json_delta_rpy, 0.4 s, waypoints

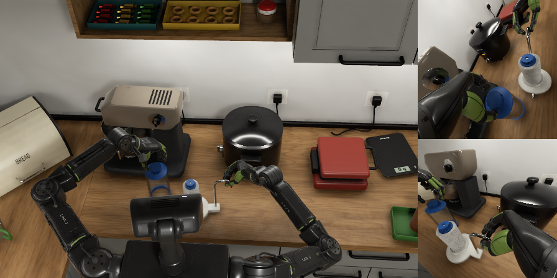R 521 -111 173, -9 64 -77, 99 14 1, 10, tips 16 34 124, 23 59 125, 7 59 125, -10 40 67, -21 39 60. L 568 165 205, -1 0 -100, -71 71 0, 54, tips 15 -13 124, 23 -82 126, 6 -81 126, -10 -40 66, -22 -39 59. Camera -603 -194 1637, 67 9 -74, 8 -100 -4

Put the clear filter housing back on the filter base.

{"right": {"position": {"x": -0.2, "y": 0.1, "z": 0.1}, "rotation": {"roll": 0.0, "pitch": -0.1, "yaw": 0.1}, "thumb": {"thumb_x": 0.0, "thumb_y": 1.1, "thumb_z": 1.0}, "index": {"index_x": 0.1, "index_y": 0.2, "index_z": 0.1}, "middle": {"middle_x": 0.0, "middle_y": 0.1, "middle_z": 0.0}, "ring": {"ring_x": 0.0, "ring_y": 0.0, "ring_z": 0.1}, "little": {"little_x": 0.2, "little_y": 0.0, "little_z": 0.1}}, "left": {"position": {"x": -0.5, "y": -0.5, "z": -20.3}, "rotation": {"roll": 0.0, "pitch": -0.1, "yaw": 0.0}, "thumb": {"thumb_x": -0.1, "thumb_y": 0.4, "thumb_z": 0.0}, "index": {"index_x": 0.2, "index_y": -0.2, "index_z": 0.0}, "middle": {"middle_x": 0.0, "middle_y": 0.2, "middle_z": 0.0}, "ring": {"ring_x": -0.1, "ring_y": 0.0, "ring_z": -0.2}, "little": {"little_x": 0.6, "little_y": -0.5, "little_z": 0.5}}}
